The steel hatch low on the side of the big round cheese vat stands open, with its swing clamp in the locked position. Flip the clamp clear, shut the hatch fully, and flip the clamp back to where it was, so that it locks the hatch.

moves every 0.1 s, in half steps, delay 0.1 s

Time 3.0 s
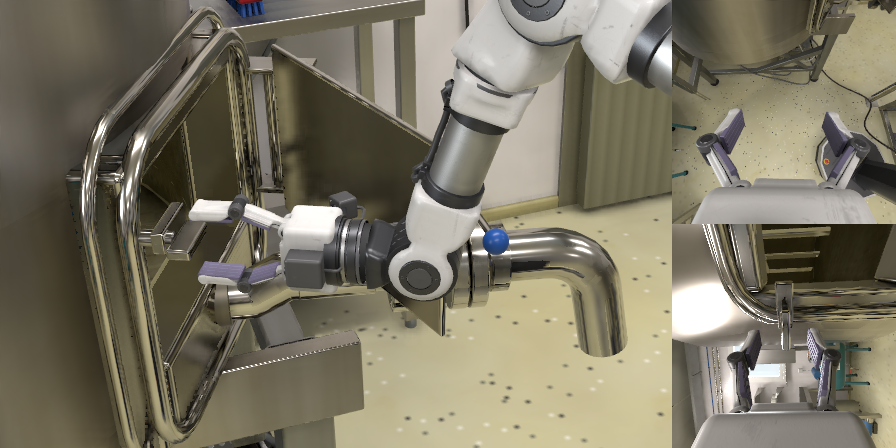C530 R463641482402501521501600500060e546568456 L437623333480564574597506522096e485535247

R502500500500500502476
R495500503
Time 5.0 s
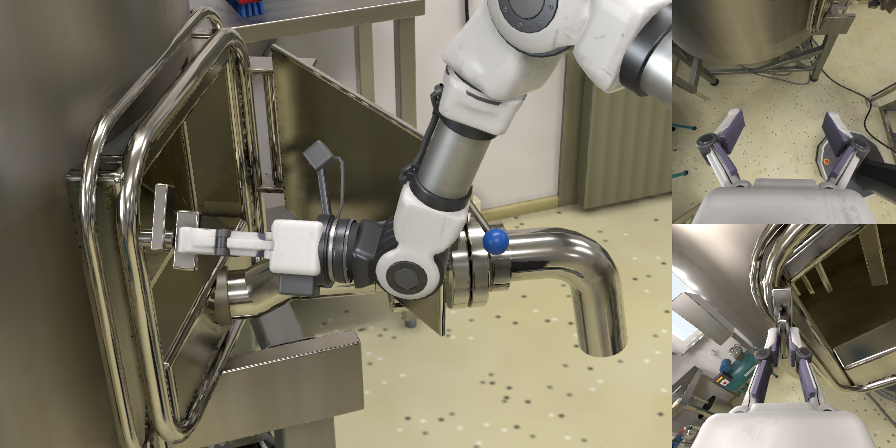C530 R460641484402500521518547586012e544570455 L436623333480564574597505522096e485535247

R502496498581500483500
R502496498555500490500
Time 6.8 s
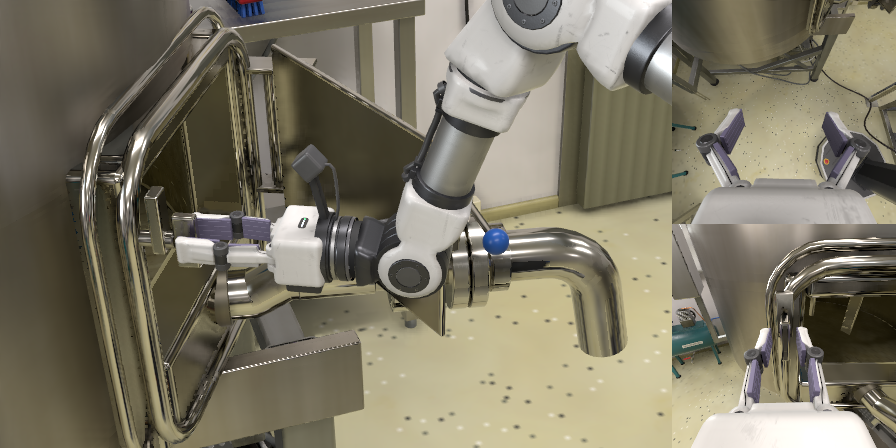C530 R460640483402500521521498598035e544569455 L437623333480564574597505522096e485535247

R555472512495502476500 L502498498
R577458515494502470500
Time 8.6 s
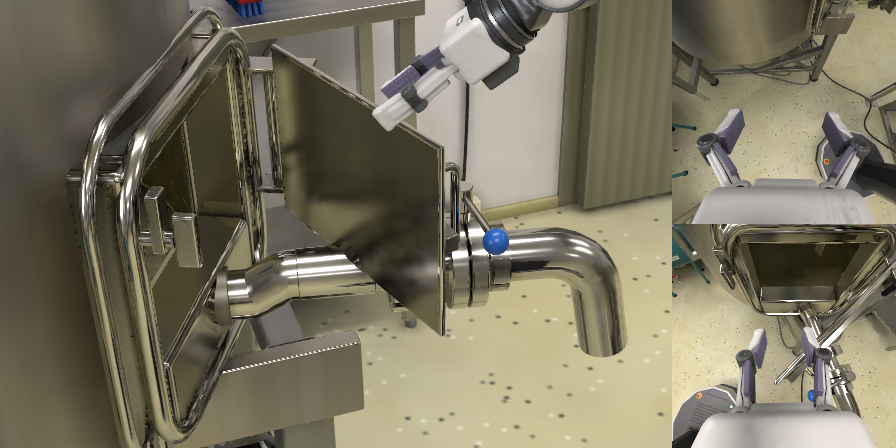C530 R513617509426565516519497598046e619553468 L437623333480564574597505522096e485535247

R576504553493488474500
R574532555494486472500
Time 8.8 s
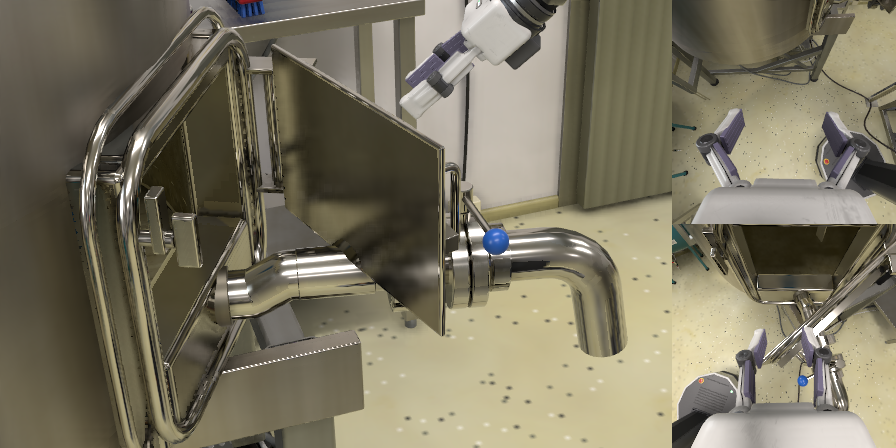C530 R518616513429570513516498599046e623556469 L437623333480564574597505522096e485535247

R570566554495484468500
R549600546495484468500
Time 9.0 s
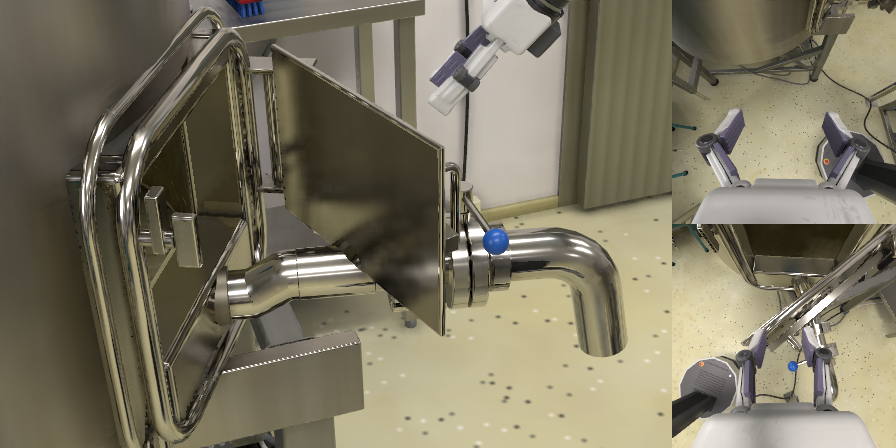C530 R527620520437577507510499600046e624559470 L437623333480564574597505522096e485535247

R526618532496484471500
R504618517499488477500
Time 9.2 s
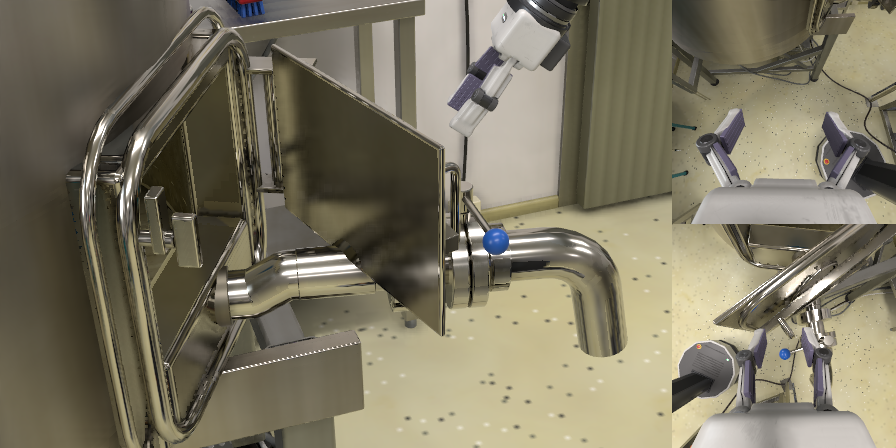C530 R531628524443582503505500600046e619561472 L437623333480564574597506522096e485535247

R492608509500492482500
R487588503503496486500
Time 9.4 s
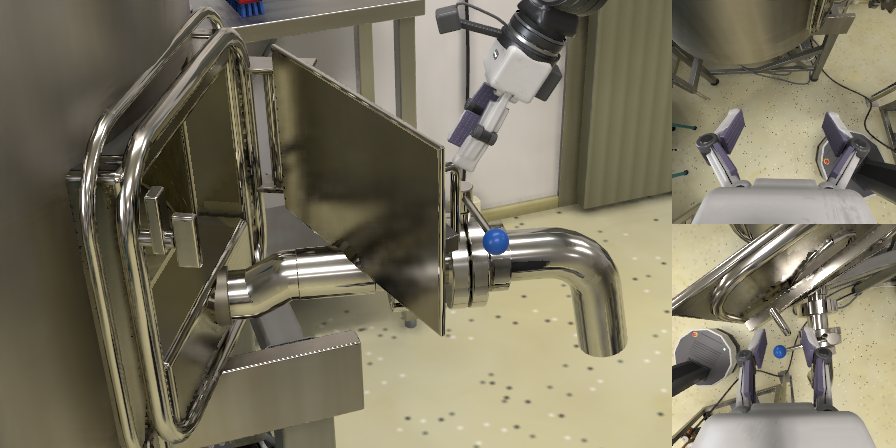C530 R531642526451587499500501600046e611563474 L437623334480564574597506522096e485535247

R485568503504498491500
R492540500
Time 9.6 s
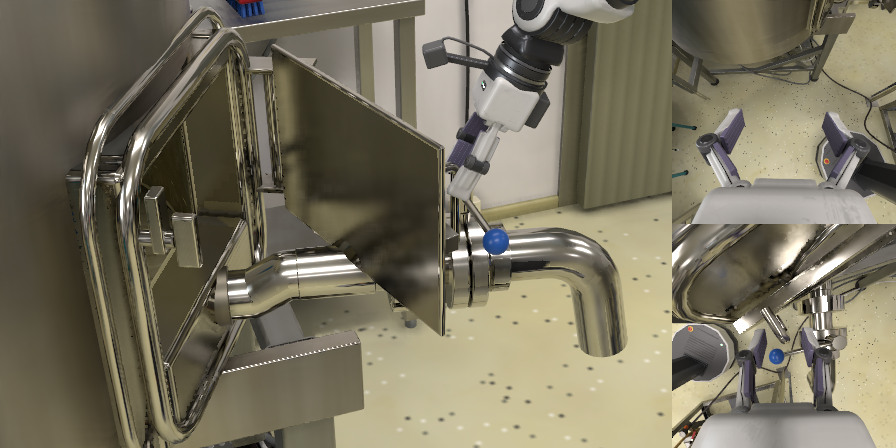C530 R530651527455589498498501600046e603565476 L436623333480564574597506522096e485535247

hold
hold
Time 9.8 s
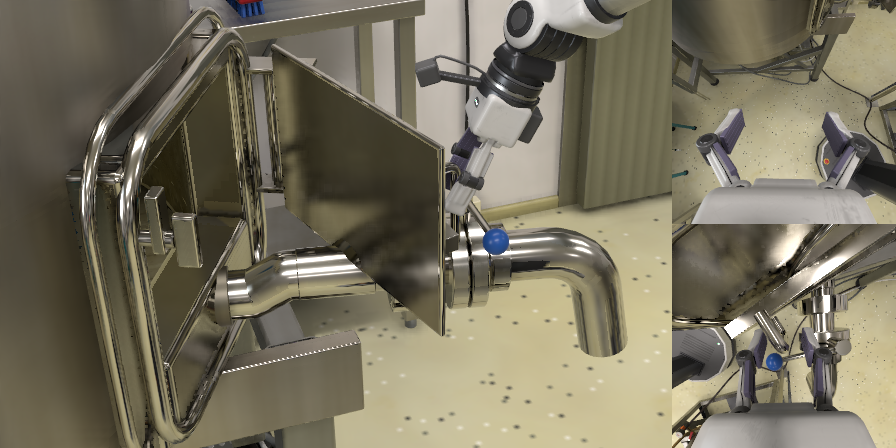C530 R529655527456590499498500600046e599566476 L437623333480564574597506522096e485535247

R503496497500500500500
hold
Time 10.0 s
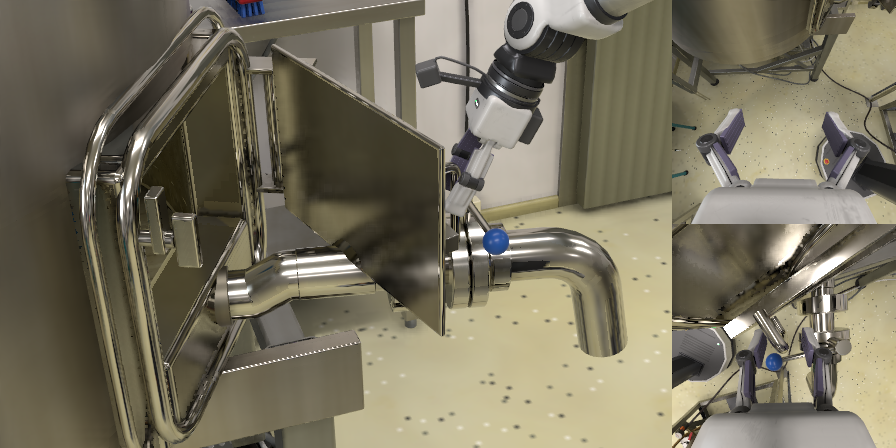C530 R529655527456590499498500600046e599566476 L437623333480564574597506522096e485535247

hold
R497496495500500498484
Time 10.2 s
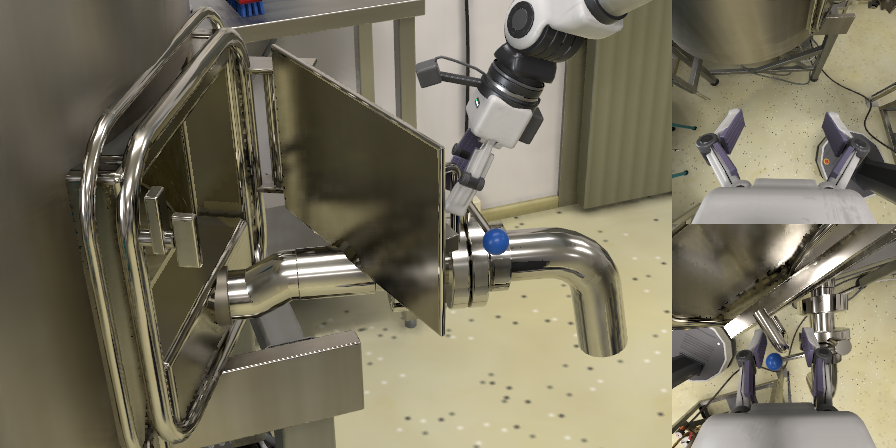C530 R529655527456590499498500600046e598566476 L437623333480564574597506522096e485535247

R497496493500502498460
R497494493500502500460
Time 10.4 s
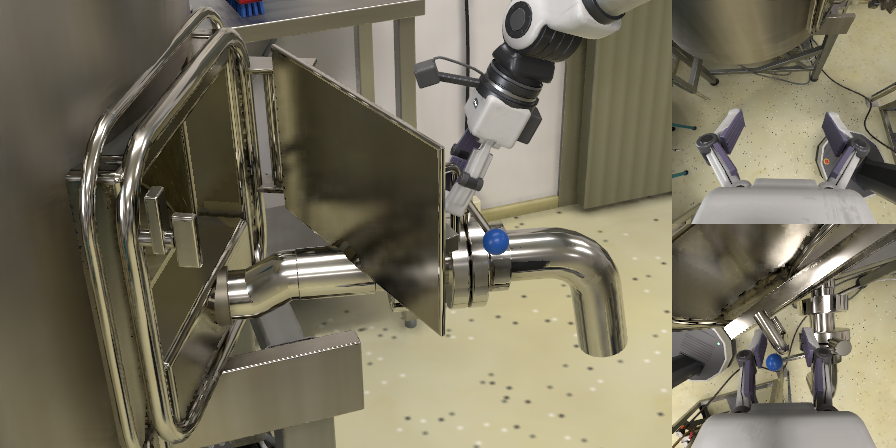C530 R528655527456590499498500600040e598566476 L437623333480564574597506522096e485535247

R501496494500500500469
R503496497500500500500
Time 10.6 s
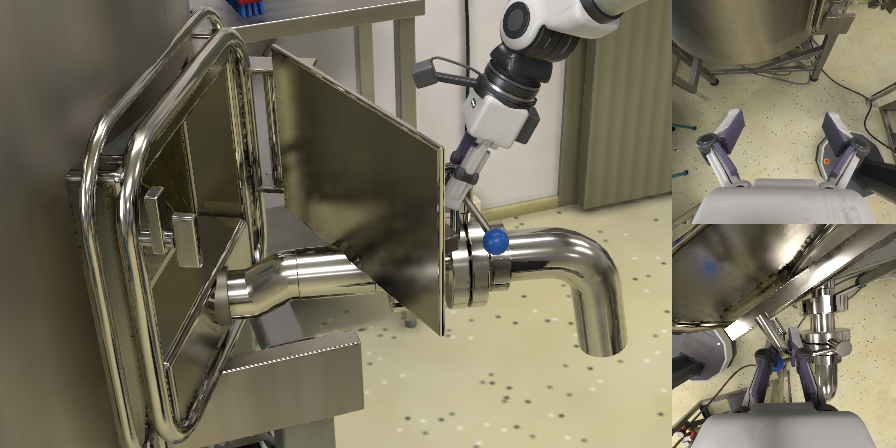C530 R528655527456590500499500600012e598566476 L437623333480564574597505522096e485535247

R499496494498502500500
R482496480496510499500
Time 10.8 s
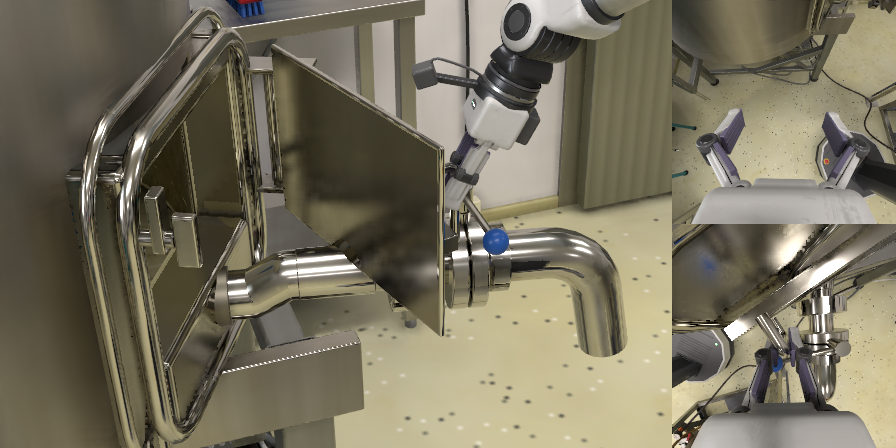C530 R528655527456590501498498600012e598566476 L437623333480564574597506522096e485535247

R461496465496518499500
R439496452496526499500
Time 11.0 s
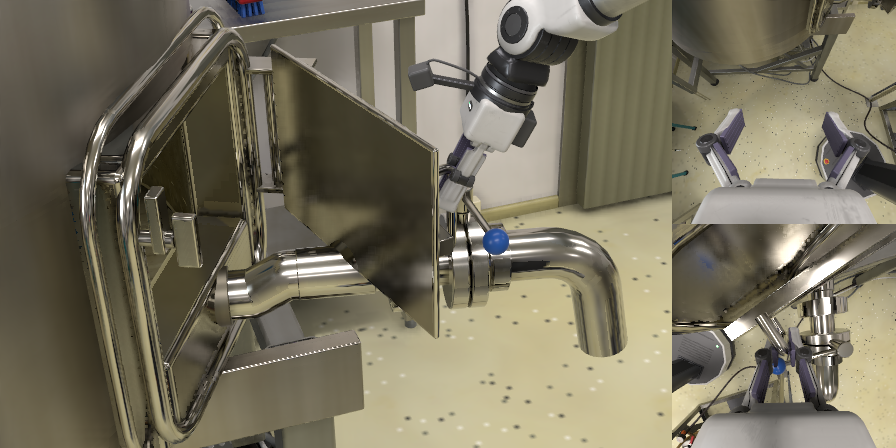C530 R526655525456590502502498600012e597565475 L437623333480564574597506522096e485535247

R426496447496530501500
R417496447496532501500
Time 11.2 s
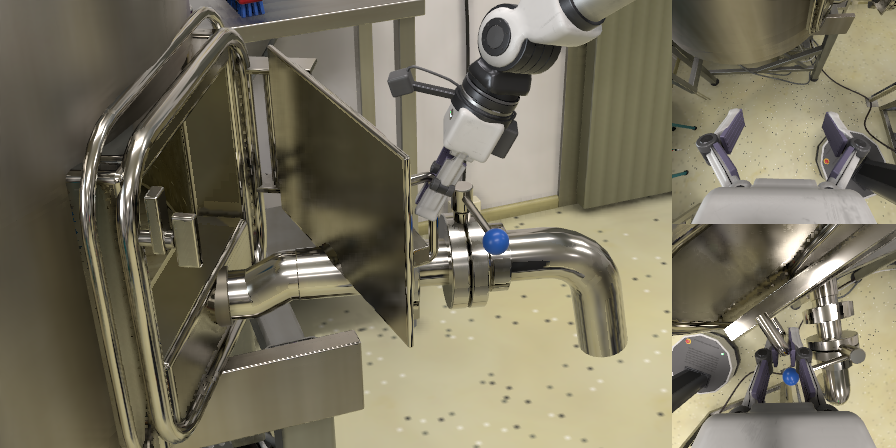C530 R519655520457590507512498599012e593562474 L437623333480564574597506522096e485535247

R416498453496532501500
R415498459498532502500
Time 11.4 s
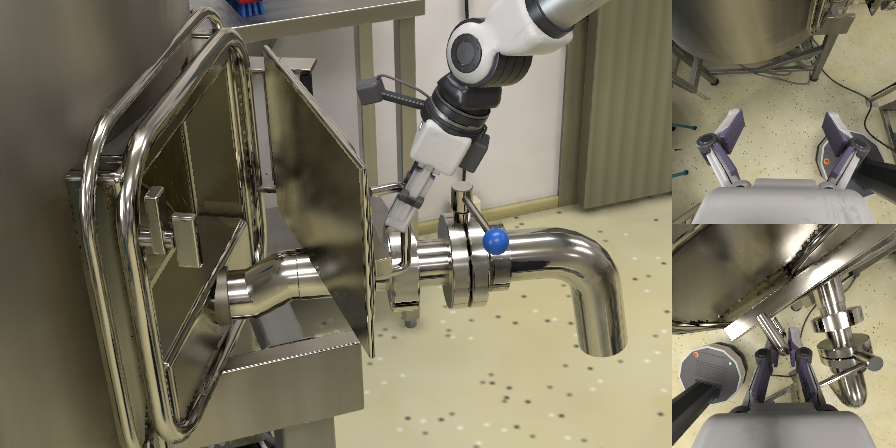C530 R511655515458590511523499597012e585559471 L437623333480564574597506522096e485535248

R413498465498532502500
R410498470498532502500
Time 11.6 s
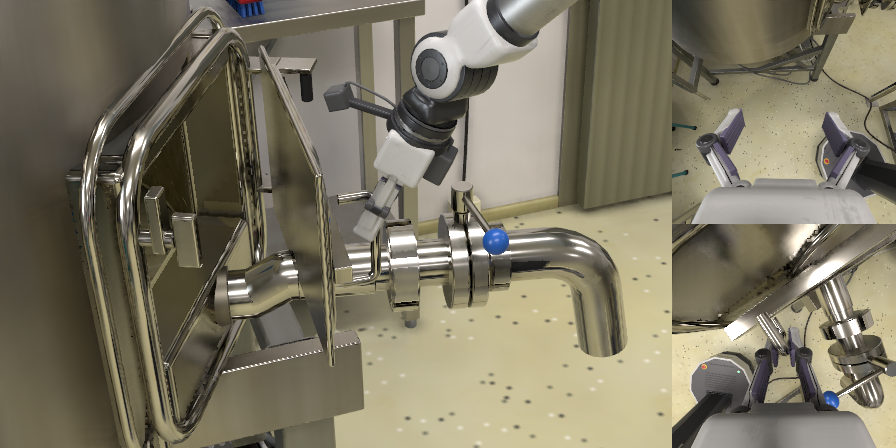C530 R502655511459590516534499594012e576557467 L436623333480564574597505522096e485535248

R409498476498532502500
R408498482498532502500
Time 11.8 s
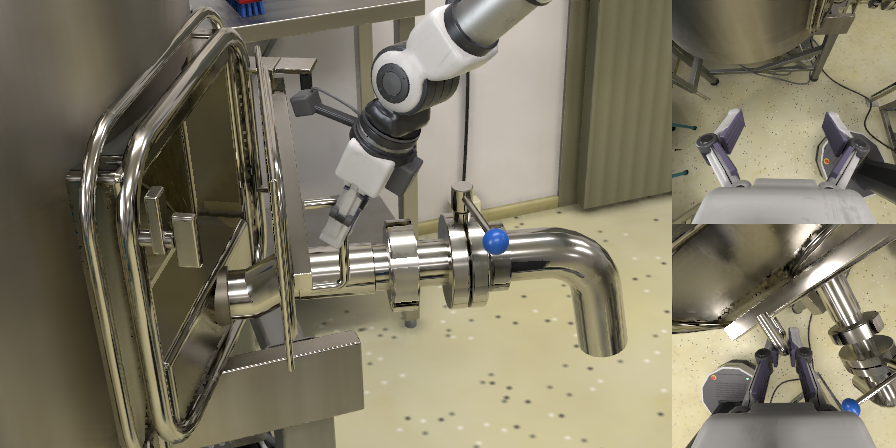C530 R493655509462590520544499590012e565556462 L437623333480564574597506522096e485535248

R407498486497532503500
R420498493497528503500
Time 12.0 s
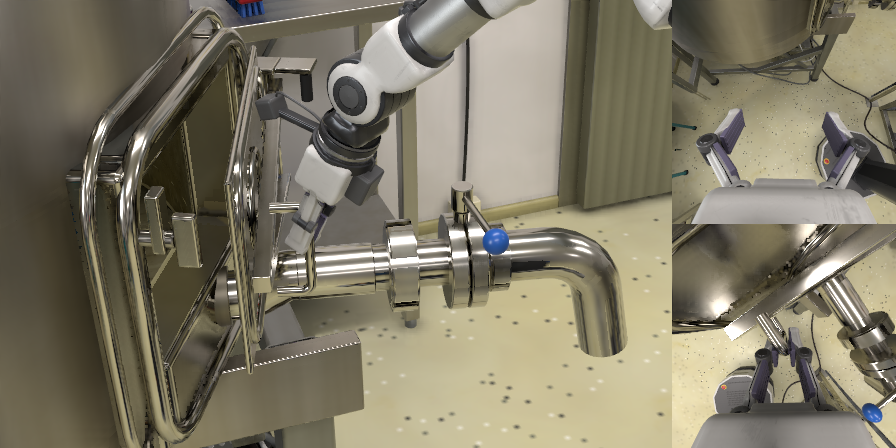C530 R483655507465590524554499584012e555557457 L436623333480564574597505522096e485535247

R433498496499522504500
R451498500499516504500
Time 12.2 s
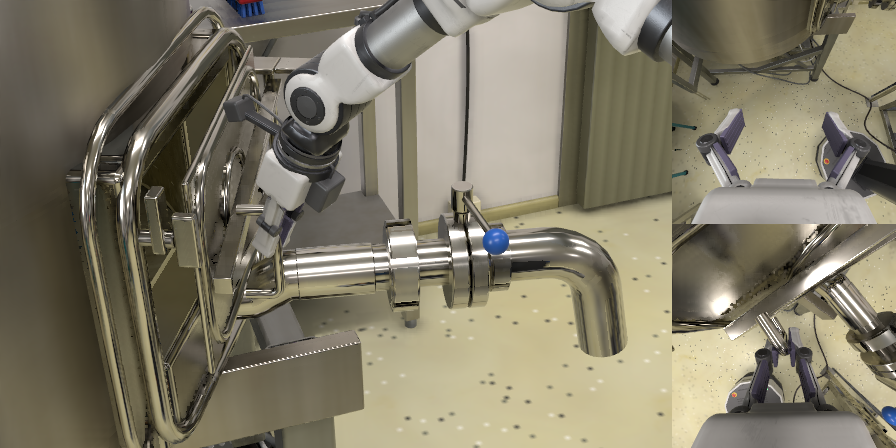C530 R477655506467590527560499580012e547560453 L436623333480564574597505522096e485535247

R461498500499512504500
R473498500499508504500
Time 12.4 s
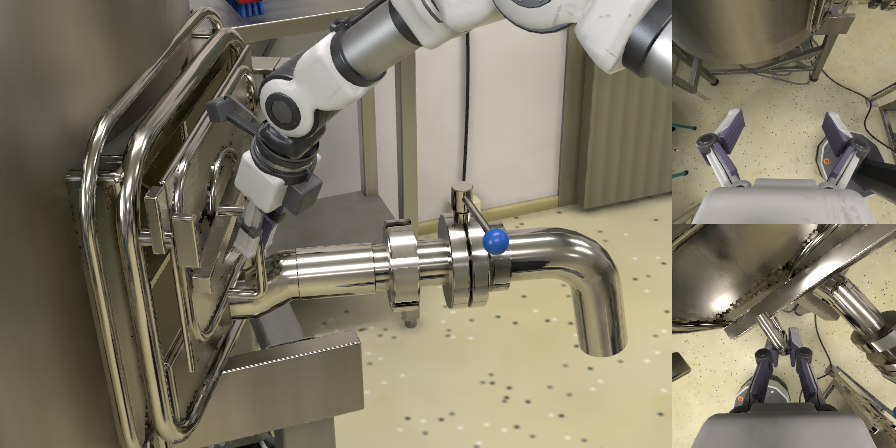C530 R472655506468590529565498576012e543563450 L436623333480564574597505522096e485535247

L498500500
R498498500
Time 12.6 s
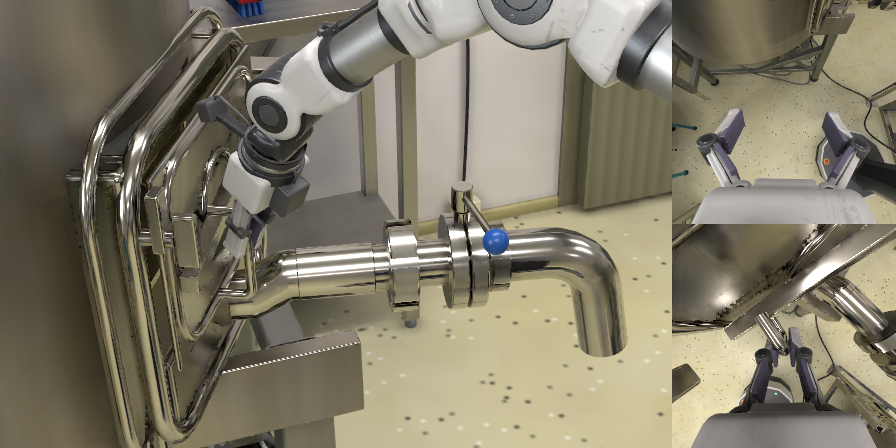C530 R469655506470590531568498573012e540565449 L437623333480564574597506522096e485535247

R498498500
hold
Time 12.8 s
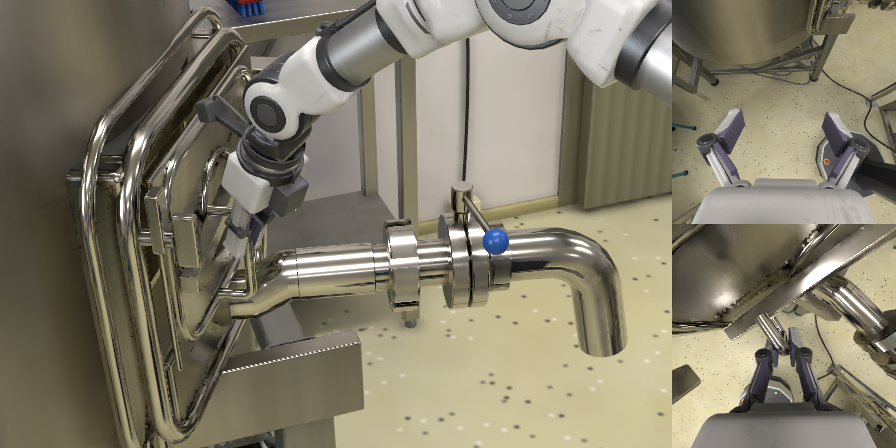C530 R469655506470590530568498573012e540565449 L437623333480564574597506522096e485535247

R498498500499500504520
hold
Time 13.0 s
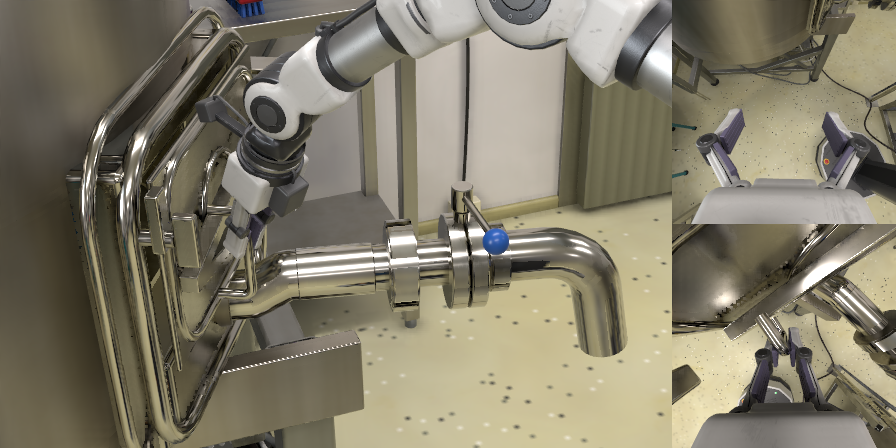C530 R469655506470590530568498573012e540565449 L437623333480564574597506522096e485535247

hold
R504498499
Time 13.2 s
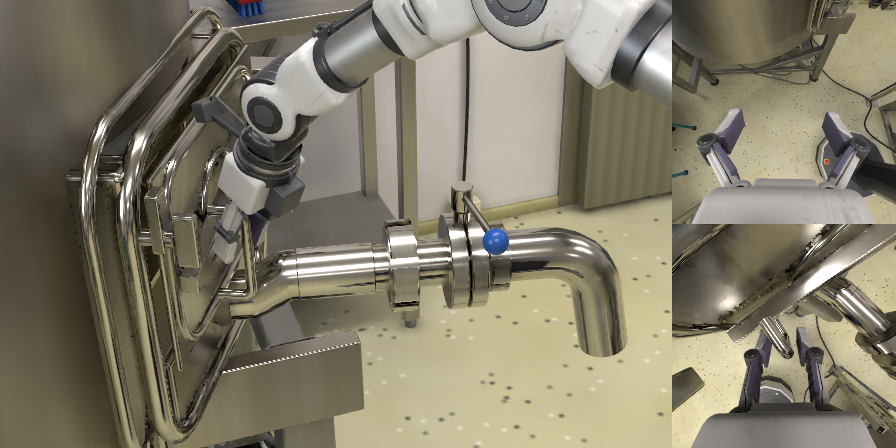C530 R468655506469590530568499573032e540565449 L436623333480564574597505522096e485535247

R513494499501496506512 L507496497
R524492495507490516500
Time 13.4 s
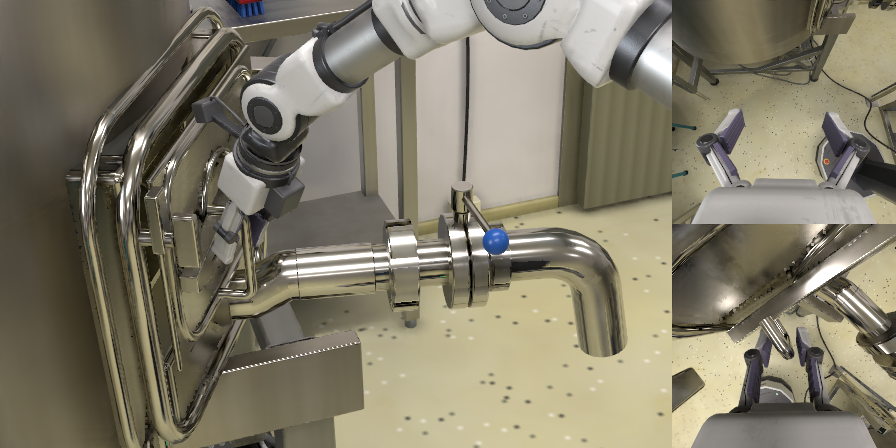C530 R468655506468590530568499573035e540565449 L436623333480564574597505522096e485535247

R529490490509488523500
R528488484513486525500 L502498498
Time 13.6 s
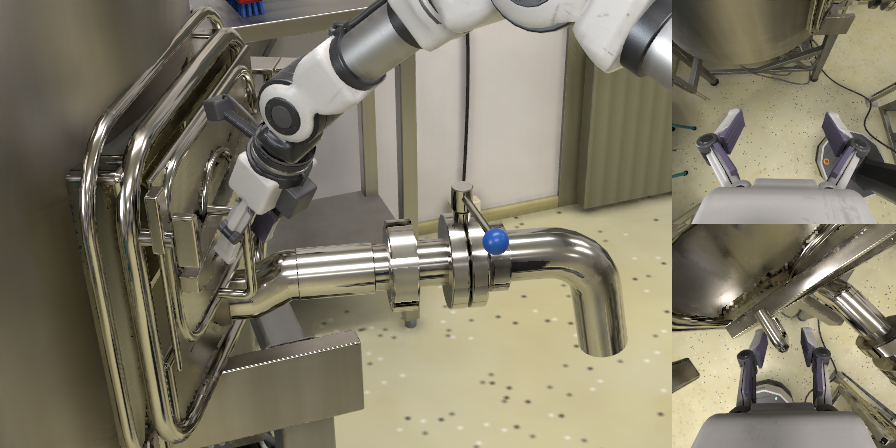C530 R469654506464588531566501575044e542563450 L437623333480564574597505522096e485535247

R524488483513486525500
R521490480513486525500
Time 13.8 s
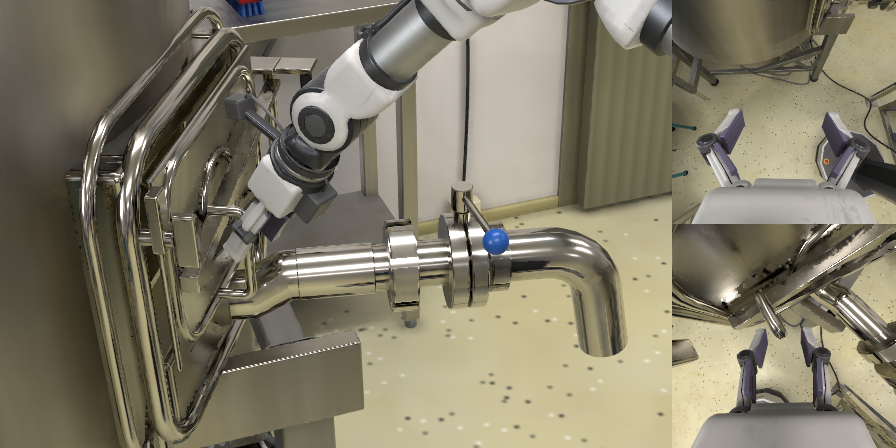C530 R473653504453582533561504579044e547558451 L437623333480564574597505522096e485535247

R519490478513488527500
R518486473512488529500
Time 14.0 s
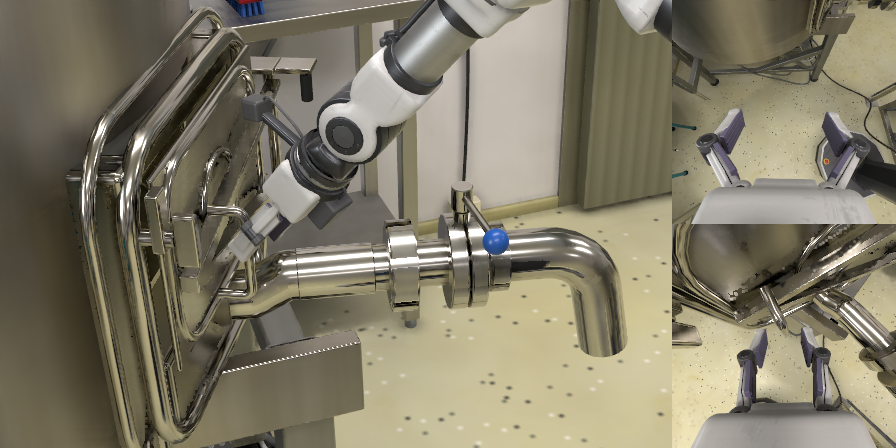C530 R474652503444576534557505582044e551556453 L437623333480564574597505522096e485535247

R517484469514486530500
R511482468514484532500
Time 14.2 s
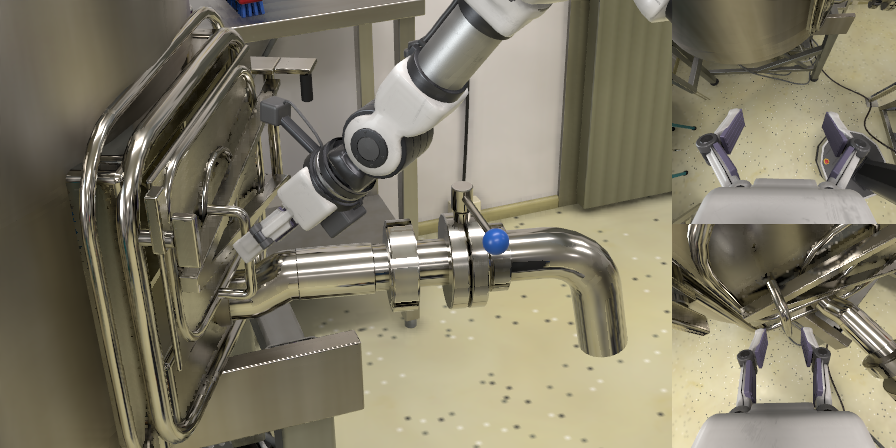C530 R475651501436568535553507584044e554554454 L436623333480564574597505522096e485535247

R505484466514484532500
R499484465516484532500
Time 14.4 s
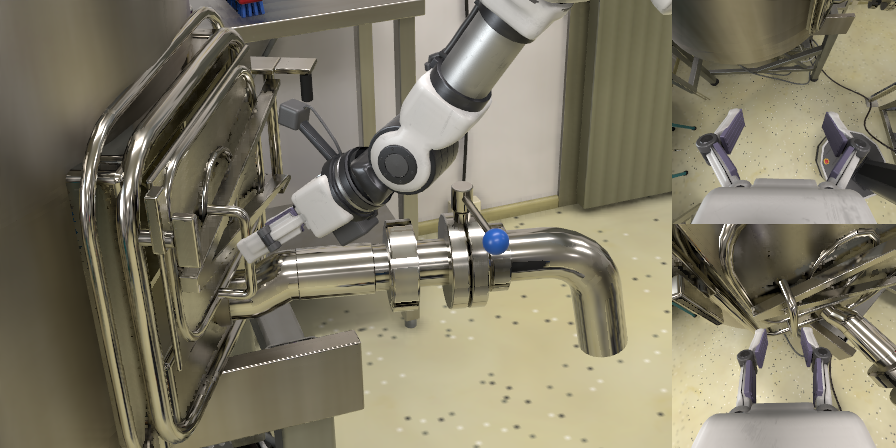C530 R476650498429562535549508587044e558554456 L437623333480564574597505522096e485535247

R495482466516484532500
R493482466517484534500
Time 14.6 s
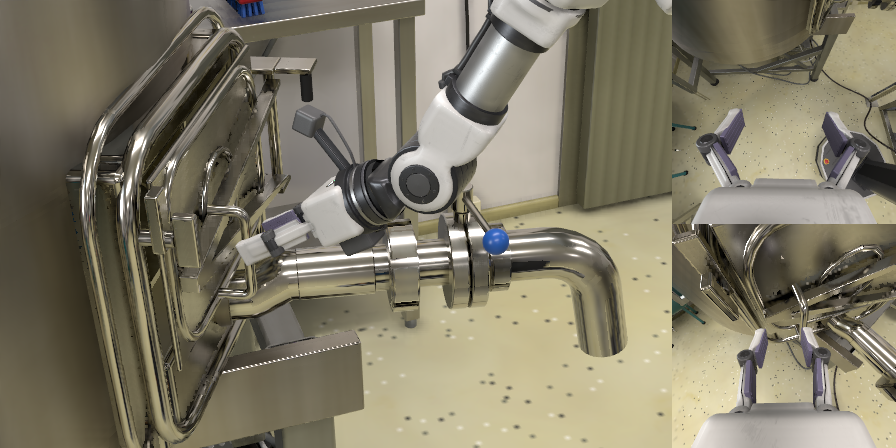C530 R476648494420549533542508590044e559554458 L437623333480564574597505522096e485535247

R492480463517484534500
R486480462517484534500
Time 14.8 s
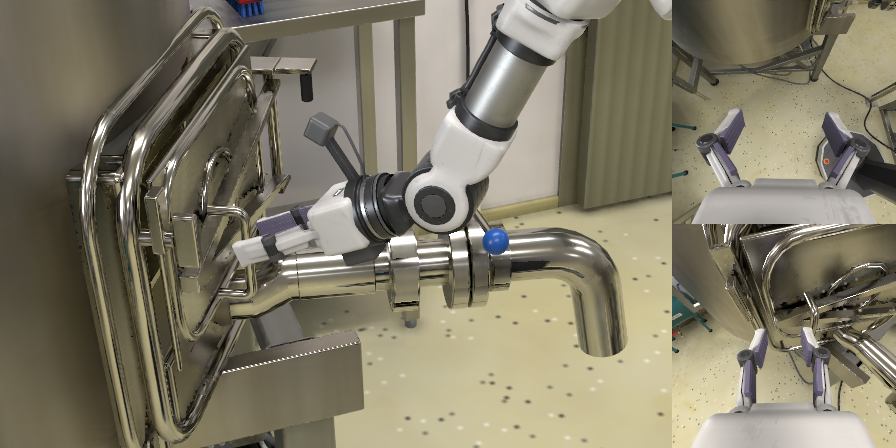C530 R475646491413538531537507593044e559556459 L436623333480564574597505522096e485535247

R473478463519482537500
R458478466520482539500
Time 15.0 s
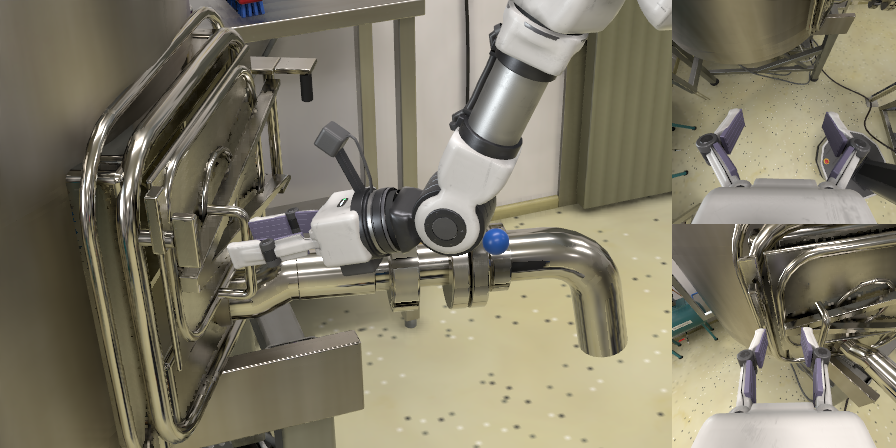C530 R473644487408526529531506595044e557559459 L437623333480564574597505522096e485535247

R444482476519484537500
R437486488514488528500
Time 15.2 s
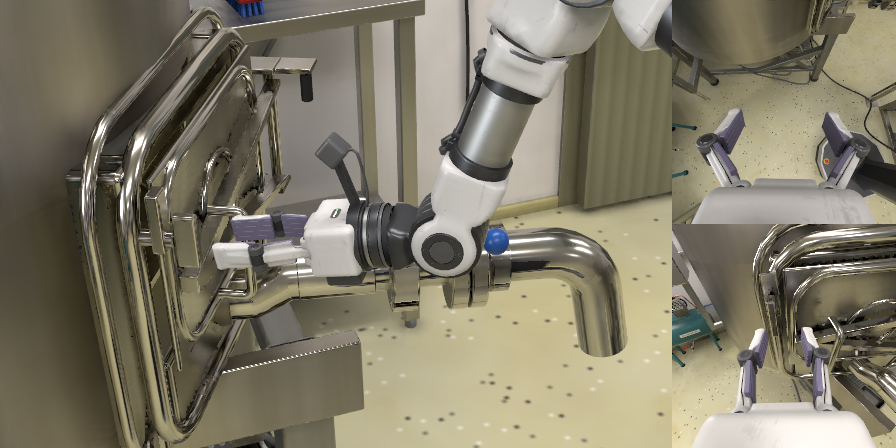C530 R469642484404512524525503597044e553563459 L437623333480564574597506522096e485535247

R449492497508494518500
R473494500
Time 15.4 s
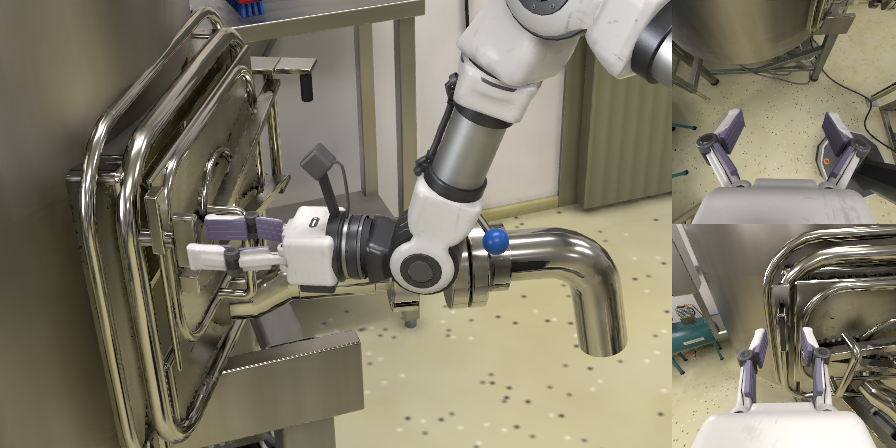C530 R464641483402504522522501598044e547567456 L436623333480564574597505522096e485535247

hold
hold
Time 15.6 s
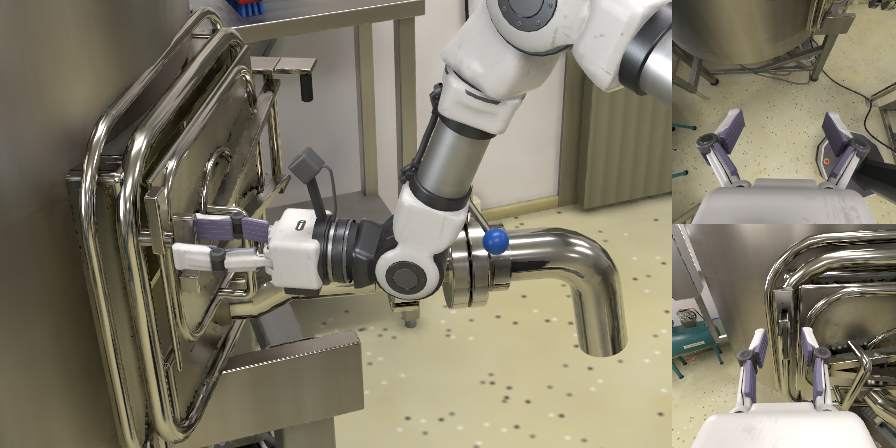C530 R460641483402500521521500598044e544570455 L436623333480564574597505522096e485535247

hold
hold
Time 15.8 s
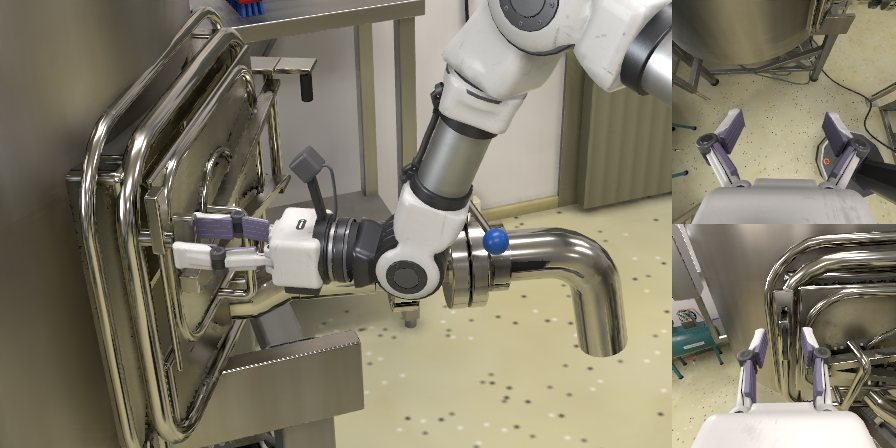C530 R460641483402500521521500598044e544570455 L437623333480564574597505522096e485535247

hold
R502500500
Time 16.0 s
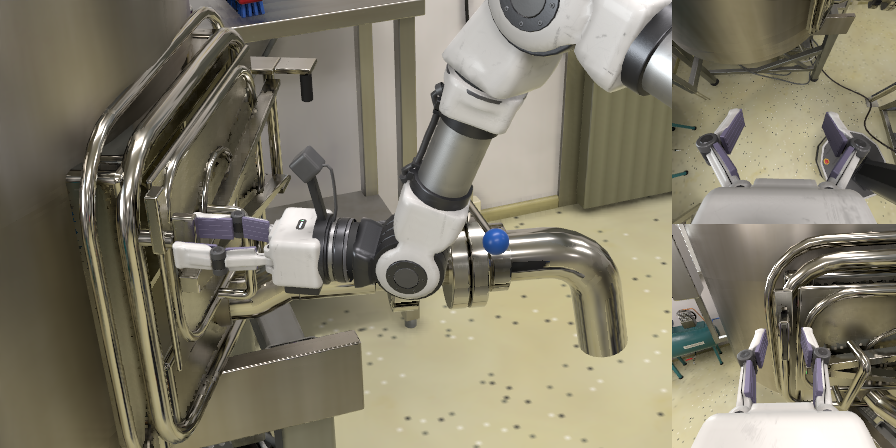C530 R460641483402500521521500598044e544570455 L437623333480564574597505522096e485535247

R502502500
hold
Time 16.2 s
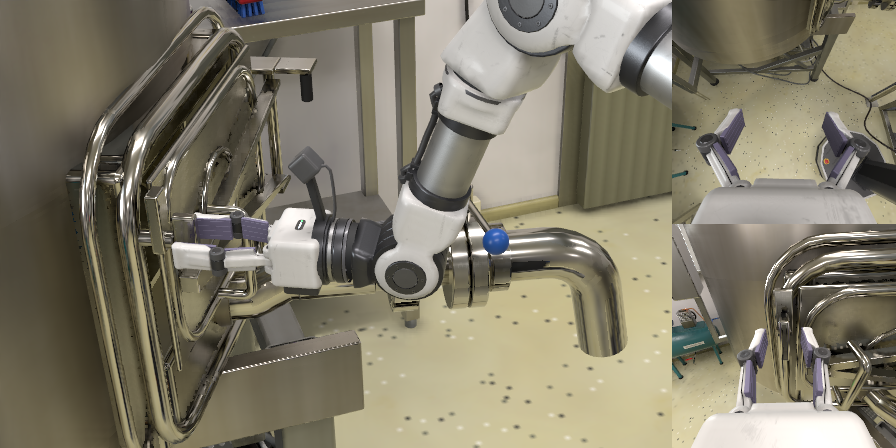C530 R460641484402500521521500598044e544570455 L436623333480564574597505522096e485535247

R502500500
hold
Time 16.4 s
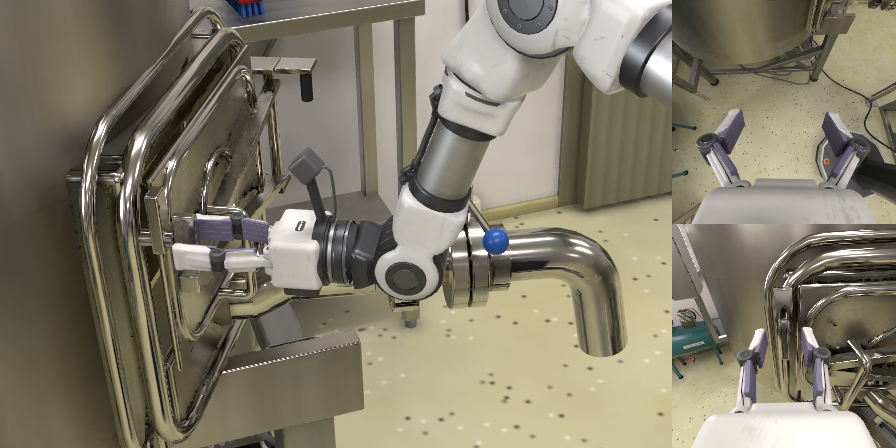C530 R460641484402500521521500598044e544570455 L436623333480564574597505522096e485535247

hold
R502498498500500500486
R504496499500500500460
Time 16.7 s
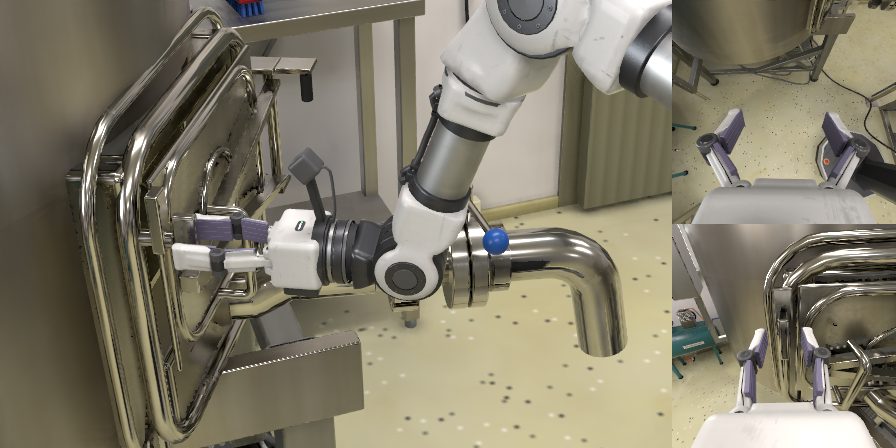C530 R460641484402500521521500598044e544570455 L436623333480564574597505522096e485535247

R504496501500500500460
hold
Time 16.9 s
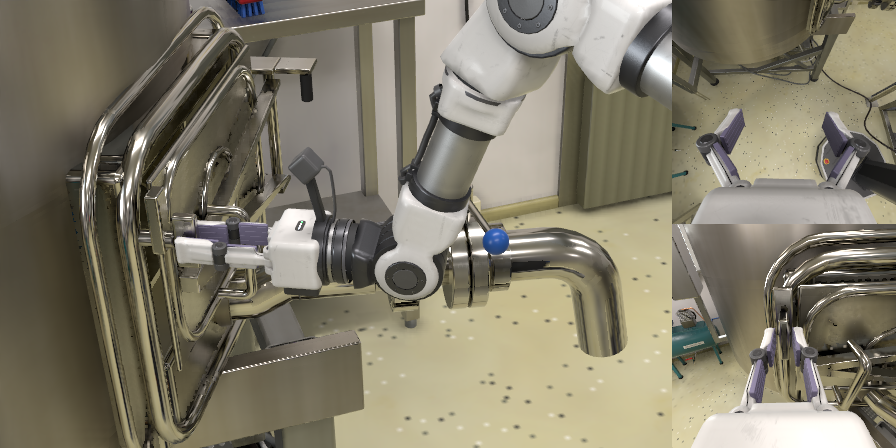C530 R460641484402500521521500598012e544570455 L436623333480564574597505522096e485535247

hold
R502498500496500501500
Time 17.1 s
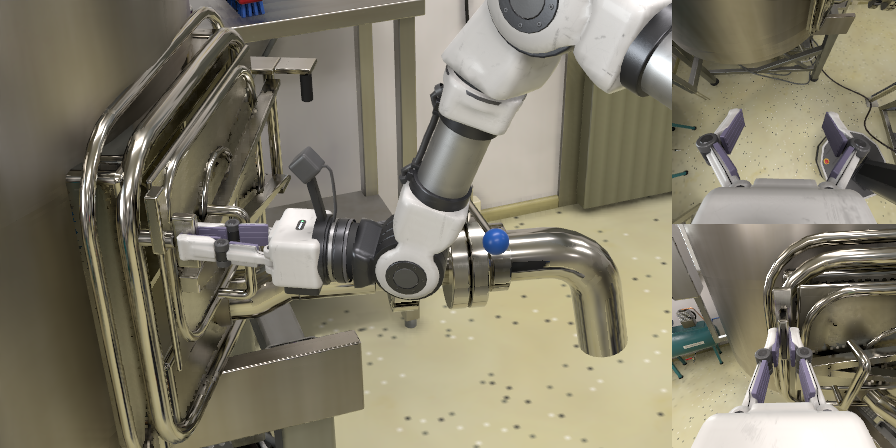C530 R460641484402500521521500598012e544570455 L437623333480564574597505522096e485535247

R502498500468500507500
R502498500435500515500
